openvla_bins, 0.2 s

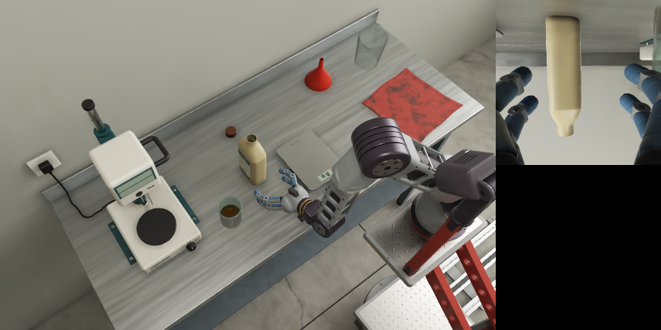R 79 70 1430, -62 -38 69, -73 60 -33, 97, tips 18 -57 146, 18 57 147, -18 57 147, -18 -57 147. Base. Camera 1377, -2 -51 -86

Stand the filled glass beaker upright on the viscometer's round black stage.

126 163 116 121 120 101 198 128 128 128 128 128 128 128 128 128 128 128 128 128 128 128
